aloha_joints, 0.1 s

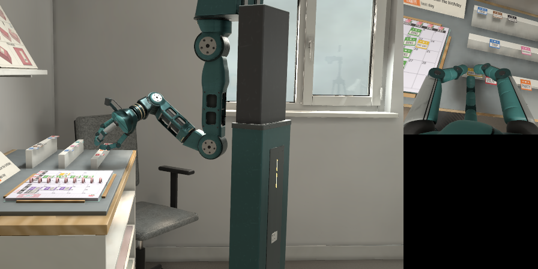R joints -15 -7 137 57 -84 88, 398 220 961, 60 45 -66, 39 -89 -24, 15, tips 0 -16 151, 14 8 152, -14 8 151. Torso joints 665. Base. Camera -799 1478 1205, 52 -84 -12, -85 -53 2
[-0.254, -0.130, 2.396, 0.991, -1.465, 1.530, 0.10, 0.000, -0.016, 0.151, 0.014, 0.008, 0.152, -0.014, 0.008, 0.151, 0.665, 0.000, 0.000, 0.000]

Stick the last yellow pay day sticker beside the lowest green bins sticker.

[-0.501, -0.112, 2.414, 0.803, -1.408, 1.722, 0.12, 0.000, -0.018, 0.152, 0.015, 0.009, 0.153, -0.016, 0.009, 0.152, 0.665, 0.000, 0.000, 0.000]
